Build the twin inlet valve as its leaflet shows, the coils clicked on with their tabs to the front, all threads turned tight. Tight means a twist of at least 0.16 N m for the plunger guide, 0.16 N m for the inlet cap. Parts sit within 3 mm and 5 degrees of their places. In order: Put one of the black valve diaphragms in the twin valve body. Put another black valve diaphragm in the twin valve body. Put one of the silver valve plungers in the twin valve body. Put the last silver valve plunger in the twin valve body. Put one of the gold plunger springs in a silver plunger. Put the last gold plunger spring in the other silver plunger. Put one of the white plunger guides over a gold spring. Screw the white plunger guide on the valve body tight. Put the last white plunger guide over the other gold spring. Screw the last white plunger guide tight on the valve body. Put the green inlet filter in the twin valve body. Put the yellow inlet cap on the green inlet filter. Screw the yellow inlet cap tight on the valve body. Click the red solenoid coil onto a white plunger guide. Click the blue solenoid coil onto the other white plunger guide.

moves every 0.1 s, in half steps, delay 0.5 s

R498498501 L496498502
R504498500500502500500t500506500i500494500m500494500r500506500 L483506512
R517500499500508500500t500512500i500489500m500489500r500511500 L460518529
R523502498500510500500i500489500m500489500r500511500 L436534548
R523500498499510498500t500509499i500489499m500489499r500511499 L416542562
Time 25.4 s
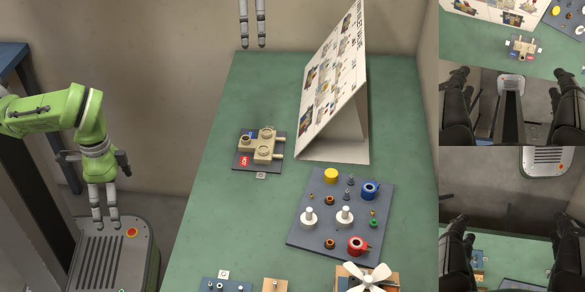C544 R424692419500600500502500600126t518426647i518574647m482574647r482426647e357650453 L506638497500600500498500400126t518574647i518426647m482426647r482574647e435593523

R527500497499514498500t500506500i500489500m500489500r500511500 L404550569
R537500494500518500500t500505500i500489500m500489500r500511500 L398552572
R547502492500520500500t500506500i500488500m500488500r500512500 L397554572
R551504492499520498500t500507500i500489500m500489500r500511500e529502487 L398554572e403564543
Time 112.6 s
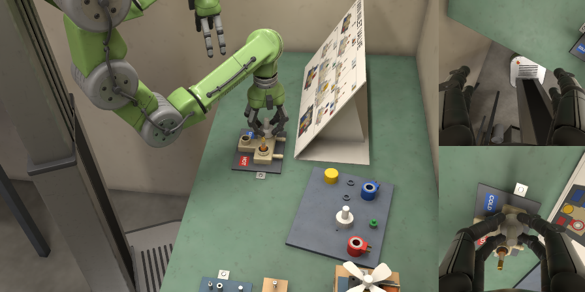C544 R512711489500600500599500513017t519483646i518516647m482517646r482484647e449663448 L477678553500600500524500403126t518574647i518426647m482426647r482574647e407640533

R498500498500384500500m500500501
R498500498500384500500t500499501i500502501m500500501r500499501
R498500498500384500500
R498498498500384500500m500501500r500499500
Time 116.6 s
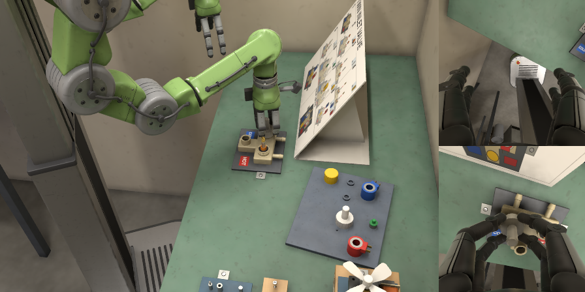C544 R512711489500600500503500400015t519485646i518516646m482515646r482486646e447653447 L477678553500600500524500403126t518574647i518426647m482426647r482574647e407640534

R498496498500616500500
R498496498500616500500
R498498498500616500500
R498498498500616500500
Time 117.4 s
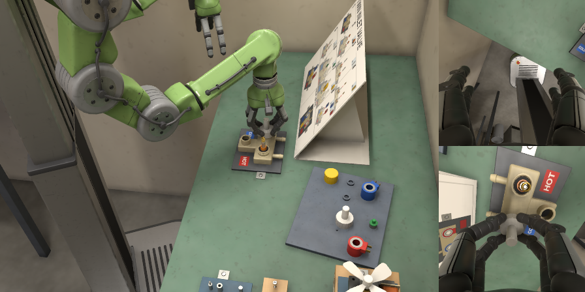C544 R512711489500600500401500516014t519485646i518515646m482514646r482486646e448658447 L477678553500600500524500403126t518574647i518426647m482426647r482574647e407640534

R498496498500616500500
R498498498500616500500
R498498500500614500500
R496496501500614500500
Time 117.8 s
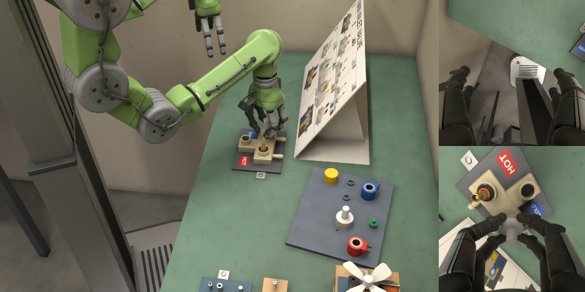C544 R512711489500600500438500579014t519485646i518515646m482514646r482486646e448660447 L477678553500600500524500403126t518574647i518426647m482426647r482574647e407640534

R496496499500616500500
R498496500500614500500
R498496500500602500500
R496496501500582498500
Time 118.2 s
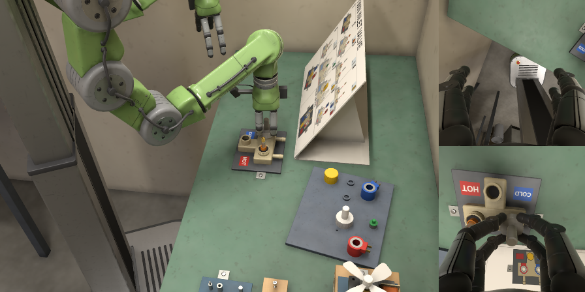C544 R512711489500600500529500596014t519485646i518515646m482514646r482486646e448662447 L477678553500600500524500403126t518574647i518426647m482426647r482574647e407640533

R498496500500548498500
R498496500502518500500
hold
R498496500500500500500
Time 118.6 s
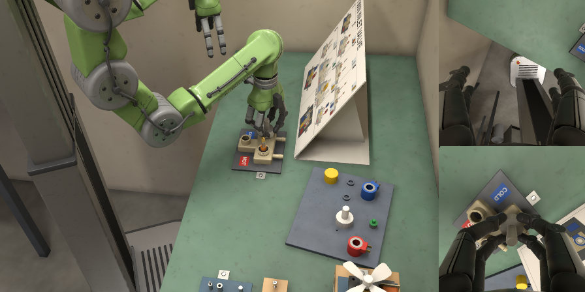C544 R512711489499600500590501543014t519485646i518515646m482514646r482486646e449663448 L477678553500600500524500403126t518574647i518426647m482426647r482574647e407640533

hold
hold
Rt499513494i501482492m501482492r501518492
Rt500504498i500494498m500494498r500506498
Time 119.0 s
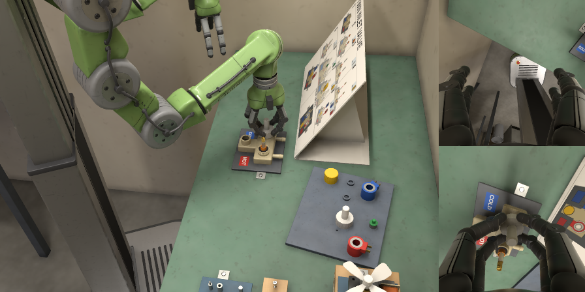C544 R512712489500600500599500514014t519485646i518515646m482514646r482486646e448663447 L477678553500600500524500403126t518574647i518426647m482426647r482574647e407640533

Rt500499500i500501500m500501500r500499500
R498496500500496500500t500499500i500501500m500501500r500499500
R498498500500474500500t500499500i500501500m500501500r500499500
R498498500500448500500t500498500i500501500m500502500r500499500
R498498500500420500500t500495500i500504500m500505500r500495500
R498500498500400500500t499494500i500504500m500506500r500495499
R498500498500390500500t499497500m500506500r500496499
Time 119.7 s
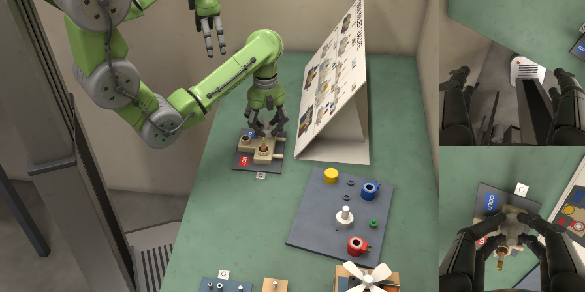C544 R512711489500600500599500514017t519484646i518517647m482516647r482484647e449663448 L477678553500600500524500403126t518574647i518426647m482426647r482574647e407640533

R498500498500388500500m500502500r500498500
R498500498500388500500
R498498498500386500500r500501500
R498498498500386500500r500501500
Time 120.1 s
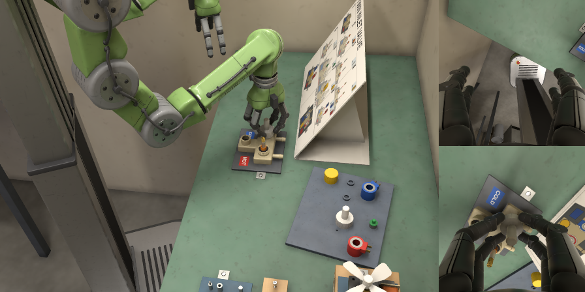C544 R512711489500600500588500548021t519481646i518519647m482518647r482481647e449663448 L477678553500600500524500403126t518574647i518426647m482426647r482574647e407640534

R498500500500388500500
R498500500500390500500
R498498498500388500500
R498498498500388500500
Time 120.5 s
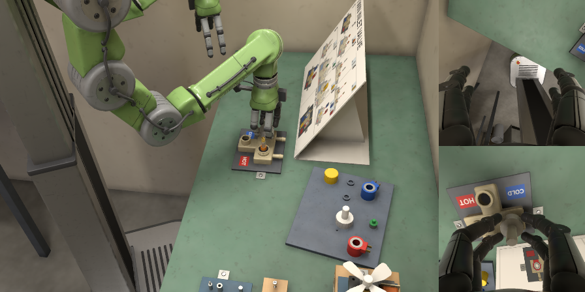C544 R512711489500600500525500597028t518478646i518522647m482523647r482477647e448662447 L477678553500600500524500403126t518574647i518426647m482426647r482574647e407640534

R498498498502388500500
R498500498500388500500
R498500500500388500500
R498498500500388500500
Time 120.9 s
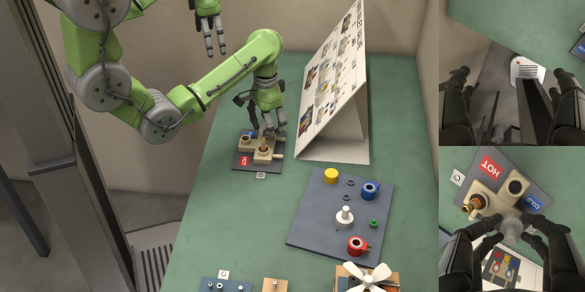C544 R512711489500600500438500578028t518478646i518522647m482523647r482478647e448660447 L477678553500600500524500403126t518574647i518426647m482426647r482574647e407640534

R498498498502388500500
R498498498502388498500
R498498498500388498500
R498498500500388500500
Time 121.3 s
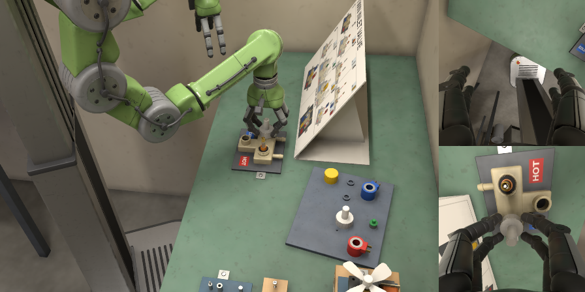C544 R512711489500600500400500507028t518478646i518522647m482523647r482478647e448658447 L477678553500600500524500403126t518574647i518426647m482426647r482574647e407640534

R498500500500388500500
R498500498500388500500
R498498498500390500500
R498498498500402500500
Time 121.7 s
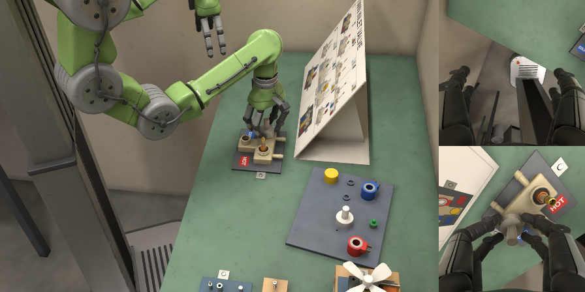C544 R512711489500600500421500439028t518478646i518522647m482523647r482478647e448657447 L477678553500600500524500403126t518574647i518426647m482426647r482574647e407640534

R498498498502420500500
R498500500502452500500
hold
hold
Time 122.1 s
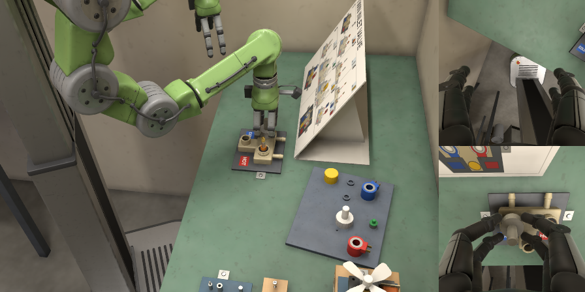C544 R512711489500600500501500400028t518478646i518522647m482523647r482478647e448654447 L477678553500600500524500403126t518574647i518426647m482426647r482574647e407640534

R498498498
Rt500502500i500497500m500497500r500503500
Rt500505500i500495500m500495500r500505500
Ri500495500m500495500r500505500
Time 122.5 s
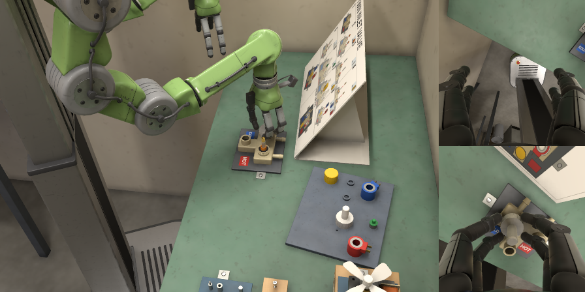C544 R512711489500600500548500412028t518478646i518522647m482523647r482478647e447653447 L477678553500600500524500403126t518574647i518426647m482426647r482574647e407640534

Rt500505500i500495500m500494500r500505500
Rt500499500i500500499m500494500r500505500
Rt500503499i500495498m500495498r500504498
R500500498500504500500t500510496i500485494m500487494r500513494
R500500500500526500500t500514495i500480492m500483492r500517492
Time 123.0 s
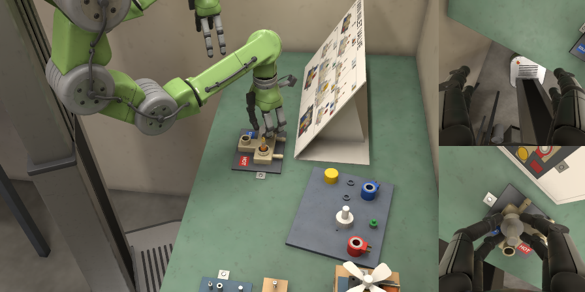C544 R512711489500600500547500412022t518482647i518519647m482519647r482482647e447653447 L477678553500600500524500403126t518574647i518426647m482426647r482574647e407640534

R500498500500554500500i500482493
R498496500500586500500t500511496r500516494
R500496500500608500500
R500496500498616500500i500482493m500485494r500516494
R500496498498618500500t499513494i500479491m500482492r500519492
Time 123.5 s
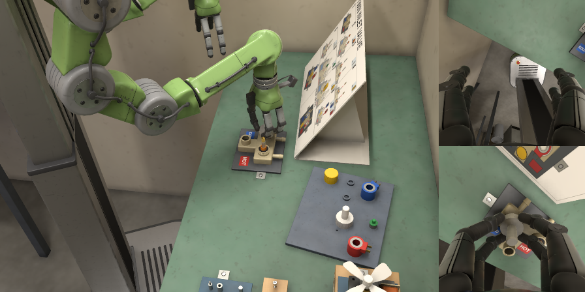C544 R512712489500600500540500409017t519484646i518517646m482515646r482485646e447653447 L477678553500600500524500403126t518574647i518426647m482426647r482574647e407640534

R500498498500620498500t499514493i500477490m500480491r500521490
R500498498500620498500t499515493i500476489m500479490r500522489
R498496498500618500500r500522490
R498496498500618500500
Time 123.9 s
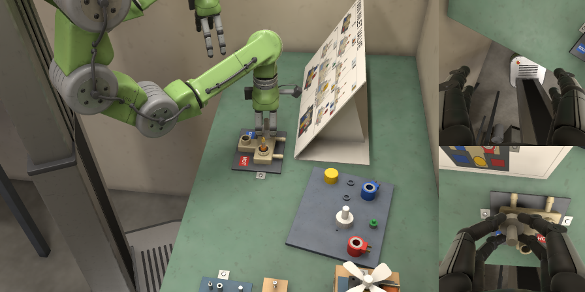C544 R512712489500600500470500405016t519485646i518516646m482515646r482485646e448655447 L477678553500600500524500403126t518574647i518426647m482426647r482574647e407640534

R498496498500620500500
R498496498500620500500
R498496498500618500500
R498496498500620500500
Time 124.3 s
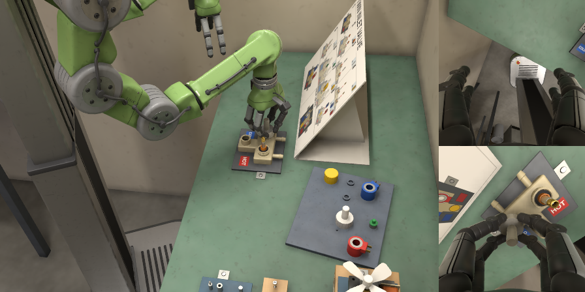C544 R512712489500600500412500452014t519485645i518516646m482514646r482486645e448657447 L477678553500600500524500403126t518574647i518426647m482426647r482574647e407640534

R498496498500620500500
R498496498500618500500
R498496498500618500500
R498496498500616500500
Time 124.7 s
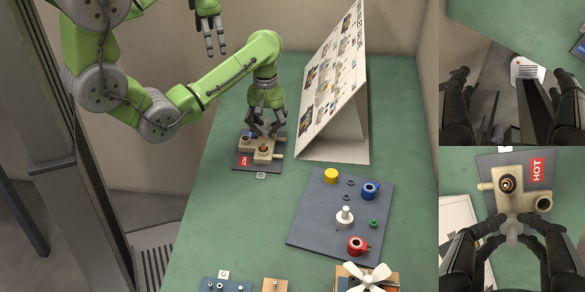C544 R512712489500600500407500537014t519485645i518516646m482514645r482486646e448659447 L477678553500600500524500403126t518574647i518426647m482426647r482574647e407640534

R498496498500604500500
R498496498500590500500
R498496498500574500500
R496496501502562500500
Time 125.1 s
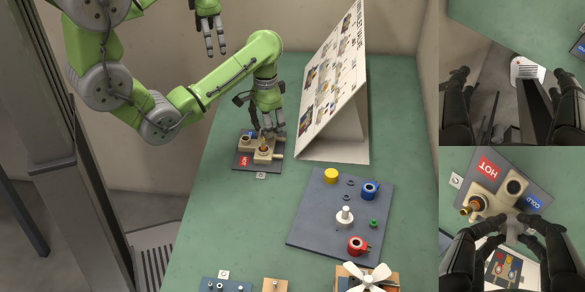C544 R512712489500600500480500598014t519485645i518516646m482514645r482486646e448661447 L477678553500600500524500403126t518574647i518426647m482426647r482574647e407640533

R496496501500556500500
R496496501500550500500
R498496500500532500500
Ri501479490r501520490
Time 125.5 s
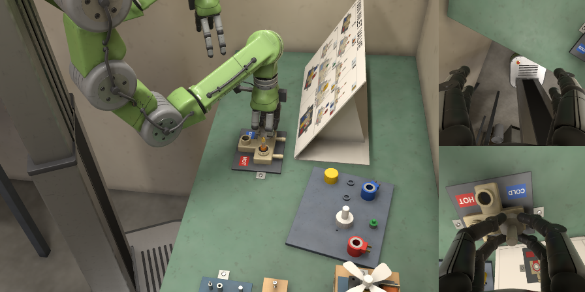C544 R512712489500600500545500589015t519485646i518516646m482514645r482487645e448662447 L477678553500600500524500403126t518574647i518426647m482426647r482574647e407640533

R498496500500508500500
hold
hold
Rt500512495i500484493m500483493r500516493
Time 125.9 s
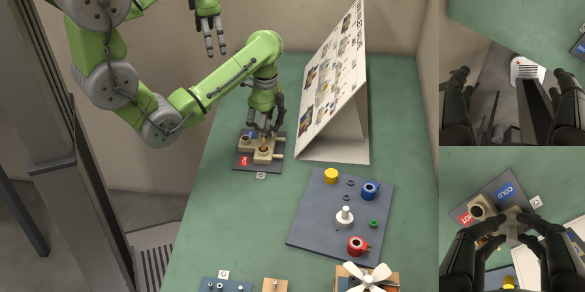C544 R512712489500600500570500572014t518485646i518515646m482515646r482487646e448663447 L477678553500600500524500403126t518574647i518426647m482426647r482574647e407640533

Rt500504498i500494498m500494498r500505498
Rt500499500i500501500m500501500r500499500
Rt500499500m500501500
Rt500499500i500503500m500501500r500498500
Rt500499500i500503500m500502500r500497500
Rt500498500i500503500m500502500r500497500
Ri500503500r500497500
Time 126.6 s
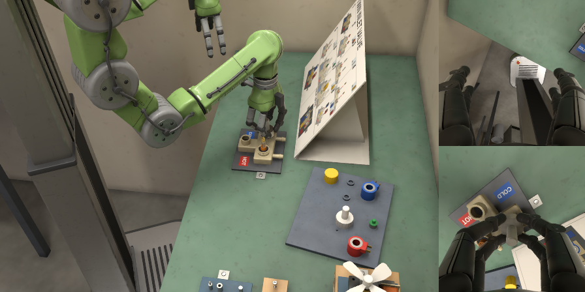C544 R512712489500600500570500571015t518484646i518515646m482516646r482486646e449663447 L477678553500600500524500403126t518574647i518426647m482426647r482574647e407640533

hold
R498500498i500501500
Rt500501500
Ri500499500
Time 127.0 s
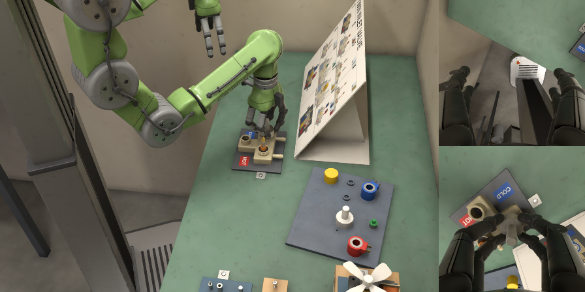C544 R512712489500600500572500569020t518481646i518517646m482518646r482484646e449663448 L477678553500600500524500403126t518574647i518426647m482426647r482574647e407640533

Rr500501500
Rt500499500i500501500m500501500r500498500
Rt500498500m500502500
Ri500502500r500497500
Rt500498500
Rm500501500
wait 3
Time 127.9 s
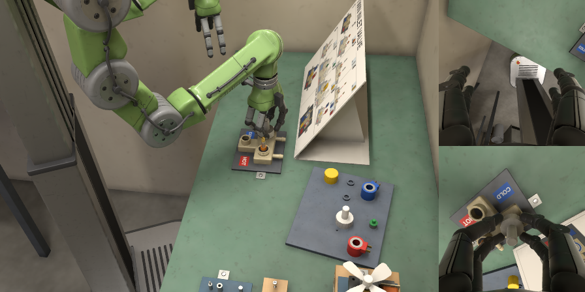C544 R512712489500600500573500569027t518478646i518521646m482521646r482478646e449663448 L477678553500600500524500403126t518574647i518426647m482426647r482574647e407640534

hold
R498476498t500498500i500503500m500502500r500498500
R501450494
R512432472500490500500
R526430445500476500500
R543454414500462500500
R556484390500450500500
R560498379498446500500
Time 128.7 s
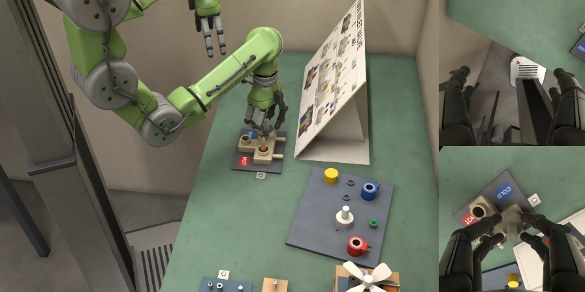C544 R512708489500600500573500569029t518477646i518522646m482522646r482477646e449663448 L477678553500600500524500403126t518574647i518426647m482426647r482574647e407640534

R562500377498446500500
R562500377498446498500
R562498377498446498500
R560498377498446498500
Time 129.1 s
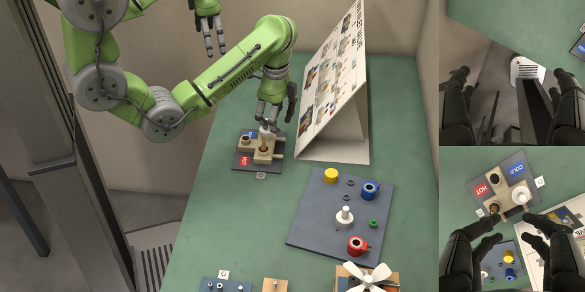C544 R521697472500600501553499585032t518476646i518524646m482523646r482476646e452658445 L477678553500600500524500403126t518574647i518426647m482426647r482574647e407640534

R562500377500446498500
R560506379500446498500
R556512390498450498500
R539528423498464498500
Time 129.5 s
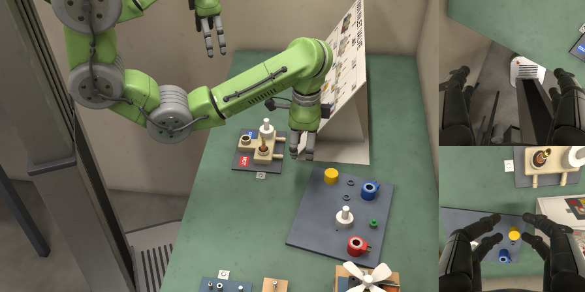C544 R533697449500600501520499598032t518476646i518524646m482523646r482476646e458655442 L477678553500600500524500403126t518574647i518426647m482426647r482574647e407640534

R518540461498482498500
R504530487
hold
R498500502
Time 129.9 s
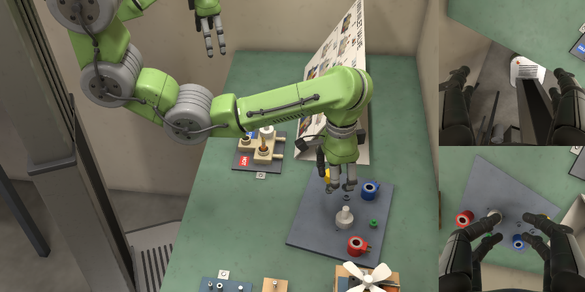C544 R547698421499600501477499597032t518476646i518524646m482523646r482476646e473649433 L477678553500600500524500403126t518574647i518426647m482426647r482574647e407640534

hold
R498502500
R498520500
R498540500
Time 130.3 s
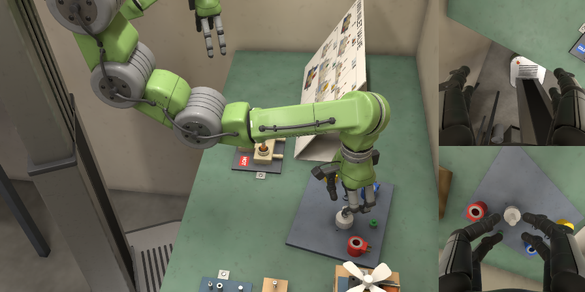C544 R550704416499600500469499595032t518476646i518524646m482523646r482476646e475650431 L477678553500600500524500403126t518574647i518426647m482426647r482574647e406640533

R498550500500498498500
R498548502
R496540503
R498526500
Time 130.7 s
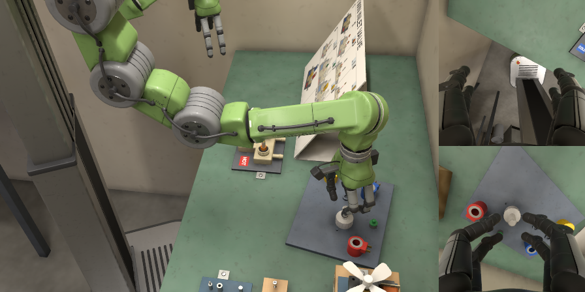C544 R550706416500600500469500595032t518476646i518524646m482523646r482476646e475650431 L477678553500600500524500403126t518574647i518426647m482426647r482574647e407640534

R498512500
R498502500
hold
hold
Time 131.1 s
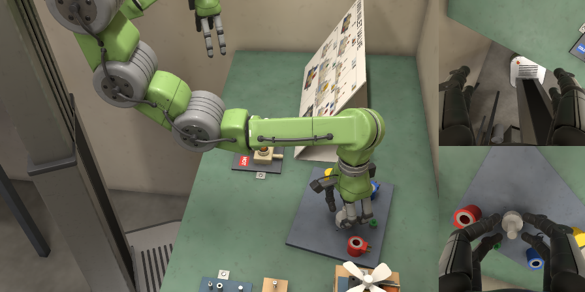C544 R550715416500600500469500595032t518476646i518524646m482523646r482476646e474652431 L477678553500600500524500403126t518574647i518426647m482426647r482574647e407640533

hold
Rt500502500i500498500m500498500r500502500
Rt500504500i500496500m500496500r500504500
hold
Rt500504500i500496500m500496500r500504500
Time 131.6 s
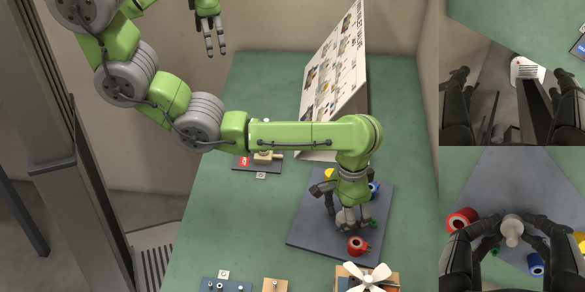C544 R550718416500600500469500595032t518476646i518524646m482523646r482476646e474653431 L477678553500600500524500403126t518574647i518426647m482426647r482574647e407640533

Rt500504500i500496500m500496500r500504500
Rt500504500i500496500m500496500r500504500
Rt500504500i500496500m500496500r500504500
Rt500499500i500501500m500501500r500501500
Rt500505498i500492497m500491497r500508497
Rt500512495i500483493m500482492r500517493
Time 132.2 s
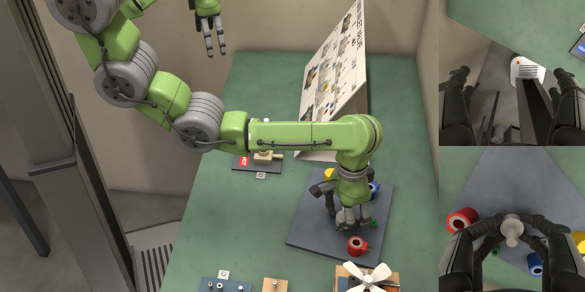C544 R550718416501600500469500595023t518481646i518520646m482519646r482480646e474653431 L477678553500600500524500403126t518574647i518426647m482426647r482574647e407640533

Rt500517492i500476489m500475488r500523489
Rt500516493i500478490m500478489
Ri500480491m500479491r500520491
hold
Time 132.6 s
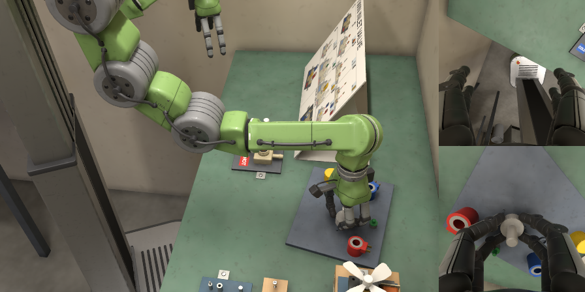C544 R550718416501600500469500595020t519482646i518518646m482518647r482483646e474653431 L477678553500600500524500403126t518574647i518426647m482426647r482574647e407640533

hold
R498476500
R498450500
R498424500
